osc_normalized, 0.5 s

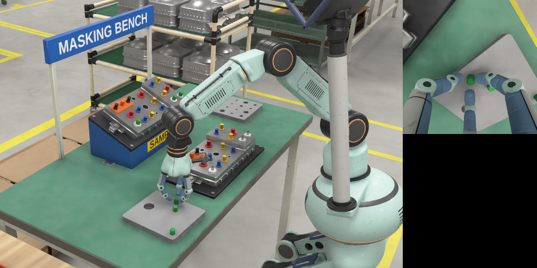R 320 465 47, -1 0 -100, -30 95 0, 24, tips 0 -20 147, 17 10 146, -18 10 146. Base. Camera -379 1573 949, 43 -77 -46, -86 -51 4

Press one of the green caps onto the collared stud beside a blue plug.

[0.002, 0.000, -0.061, 0.000, 0.000, 0.000, 1.00, 0.000, 0.049, 0.001, -0.021, -0.011, 0.001, 0.026, -0.020, 0.001, 0.000, 0.000, 0.000]
